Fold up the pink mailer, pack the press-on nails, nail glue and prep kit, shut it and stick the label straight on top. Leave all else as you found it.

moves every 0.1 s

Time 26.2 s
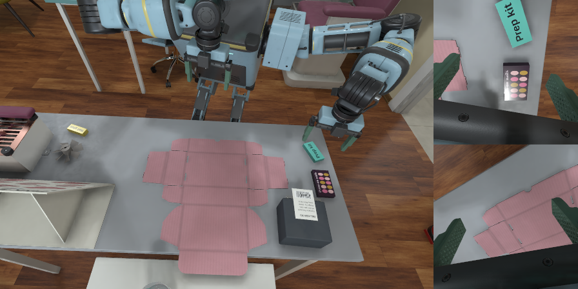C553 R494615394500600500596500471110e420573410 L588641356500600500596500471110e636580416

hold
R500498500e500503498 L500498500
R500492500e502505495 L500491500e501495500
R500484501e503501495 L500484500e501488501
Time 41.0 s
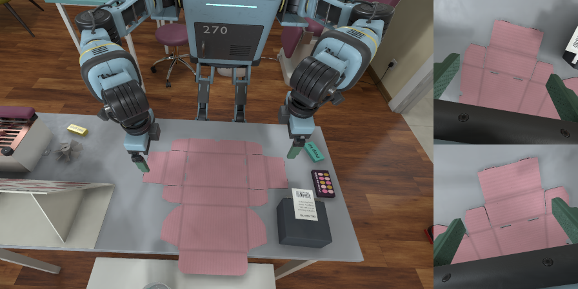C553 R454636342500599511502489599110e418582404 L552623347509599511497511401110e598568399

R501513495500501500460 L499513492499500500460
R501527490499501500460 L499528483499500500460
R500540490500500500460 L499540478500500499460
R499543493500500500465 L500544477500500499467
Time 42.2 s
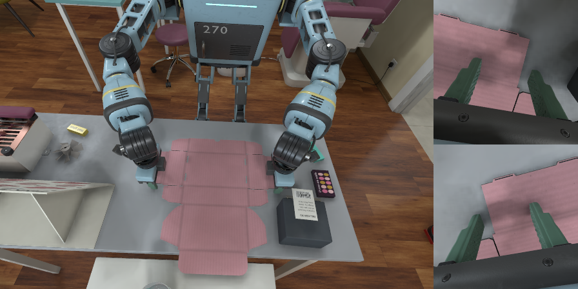C553 R454667337500600510503490599059e428598403 L552666334510599510497510401060e580593396

L500511500
hold
L500505499
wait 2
B499500500
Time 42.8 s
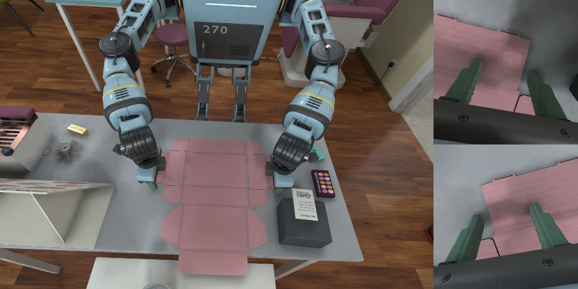C553 R454667337500600509503491600059e428598403 L552666334510599509497509401059e580594396

B490500500
B476500500
B463500500
B460500500
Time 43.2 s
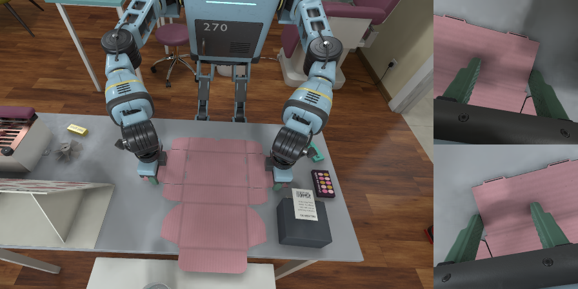C553 R454667344501600508504492600061e428597412 L552667341509599507497507400062e580593405

R500503509 B468500500
L500504504 B485500500
hold
hold
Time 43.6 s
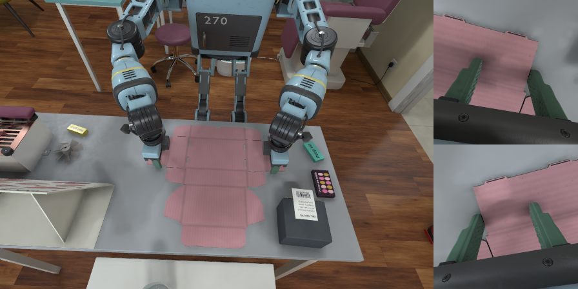C553 R455667356500600510503490599058e428598421 L552666353510599509497509400058e580594414

hold
hold
hold
R500503508 L500503507
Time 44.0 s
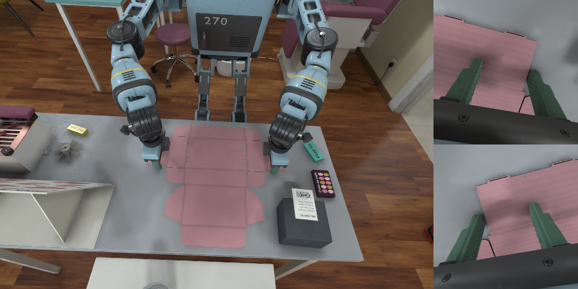C553 R455667356500599510503490599058e428598420 L552666353510599510497510401058e580594414

R501504519 L501504518
R502504530 L501504530
R502503540 L502503540
R502503543 L503503544e532495506
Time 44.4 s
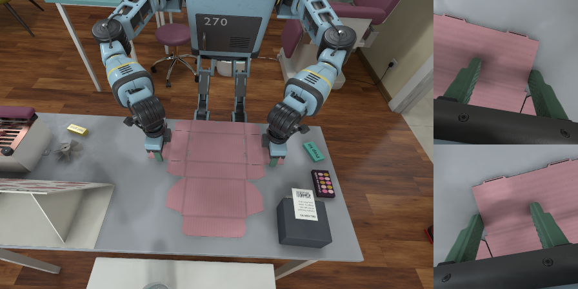C553 R455667366500600508503492600060e414599426 L552667363510599507497508400061e595591415

R502503541503499500500 L503503542
R502503539 L502502541
R502503539e479499514 L502502540
R502503535 L502502535
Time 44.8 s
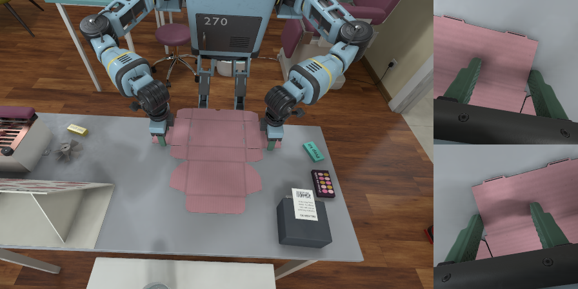C553 R455667382501600508503492600060e403598433 L553667380509599508497508400061e607589419

R502501527 L501500527
R506490513 L496488514
R512477501502500498480 L490475505501500501516e498485498
R525472497499500492500 L481470512499499504500
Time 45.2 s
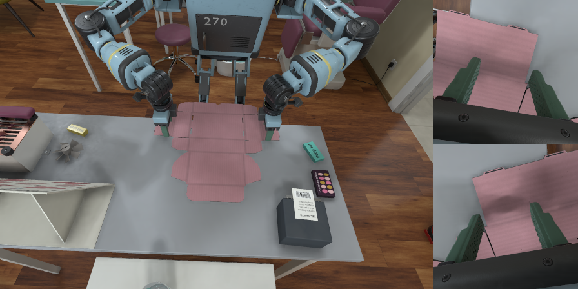C553 R458662389502600510503490599054e400597434 L551662387509599509497509400070e610586420

R536479501497500488500 L475474526498499508500
R540487504496501485500 L473481535497500510500
R541491504496501484500e500506501 L474486539496500510500
R542495505495501483500e500508502 L472492541495499510500
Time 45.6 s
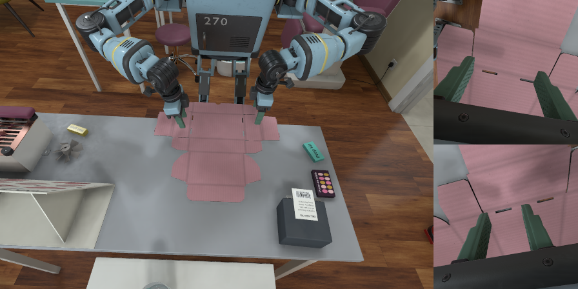C553 R475655390523597505502495600040e401598434 L539653401496600504496503400076e614583422

R541499505495501484500 L471497539493499510500
R537513504496500487500 L469505537490501510500
R531525502498500491500 L469513534489501509500
R520527501499500495500 L472515528489500508500
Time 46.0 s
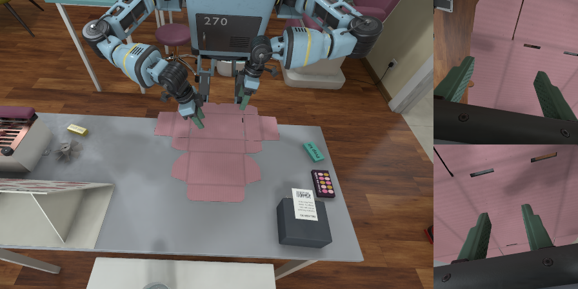C553 R491660393541591500502499600040e404605434 L525654417481598489497488401076e612588421

R509522500 L478513521491500506500e484514495
R503517500 L488507512495501503500
R502514500
R501512500 L500501500
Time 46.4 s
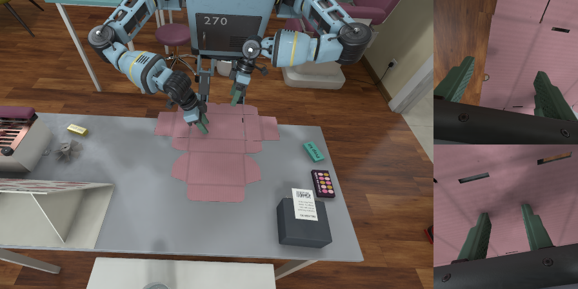C553 R494666392543590499502500600040e406609435 L519657423476595480497479402076e607591419

hold
L501501498
hold
hold
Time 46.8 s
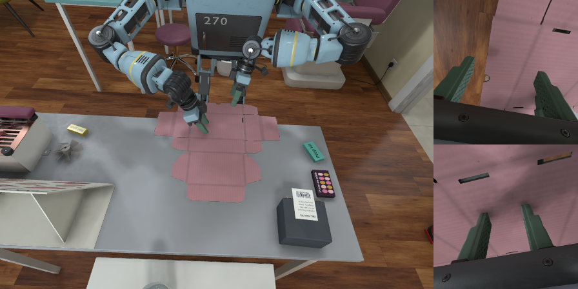C553 R494666392543590499502500600040e406609435 L519658424476595481497479402076e607592419

hold
L500500498
L501500497
hold
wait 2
